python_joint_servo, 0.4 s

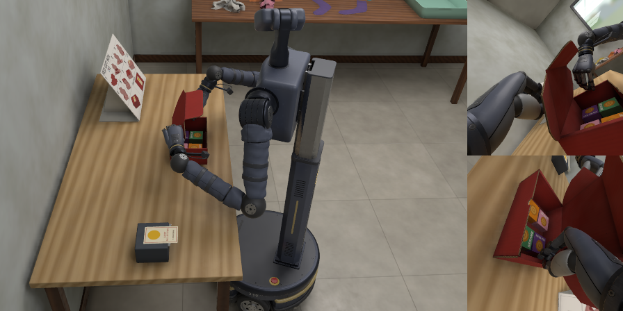R joints 19 41 -31 125 60 -70 -50, 434 -118 871, 40 1 -92, -2 100 1, 0, tips 6 43 122, 21 50 126, 4 55 125, -13 47 122, -27 49 110. L joints -13 24 5 123 103 -52 -67, 415 127 945, 42 -70 -58, -29 50 -82, 0, tips 15 -44 124, 21 -54 125, 4 -50 125, -12 -51 121, -27 -53 109. Torso joints 685. Base. Camera -214 1536 2069, 20 -75 -62, -96 -29 4
right.servo_j([0.329, 0.722, -0.539, 2.181, 1.048, -1.216, -0.879])
right.gripper.move(0.000)
right.move_thumb(0.006, 0.043, 0.122)
right.move_index(0.021, 0.050, 0.126)
right.move_middle(0.004, 0.055, 0.125)
right.move_ring(-0.013, 0.047, 0.122)
right.move_little(-0.027, 0.049, 0.110)
left.servo_j([-0.224, 0.414, 0.093, 2.143, 1.792, -0.913, -1.170])
left.gripper.move(0.000)
left.move_thumb(0.015, -0.044, 0.124)
left.move_index(0.021, -0.054, 0.125)
left.move_middle(0.004, -0.050, 0.125)
left.move_ring(-0.012, -0.051, 0.121)
left.move_little(-0.027, -0.053, 0.109)
torso.move(0.685)
base.move(0.000, 0.000, 0.000)

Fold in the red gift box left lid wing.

right.servo_j([0.324, 0.717, -0.550, 2.145, 1.054, -1.212, -0.898])
right.move_thumb(0.016, 0.053, 0.120)
right.move_index(0.020, 0.041, 0.122)
right.move_middle(0.004, 0.050, 0.124)
right.move_little(-0.028, 0.049, 0.110)
left.servo_j([-0.187, 0.436, 0.101, 2.100, 1.829, -0.953, -1.176])
left.move_thumb(0.016, -0.050, 0.121)
left.move_index(0.021, -0.050, 0.124)
left.move_middle(0.004, -0.050, 0.124)
left.move_ring(-0.013, -0.053, 0.122)
left.move_little(-0.028, -0.055, 0.109)
torso.move(0.684)
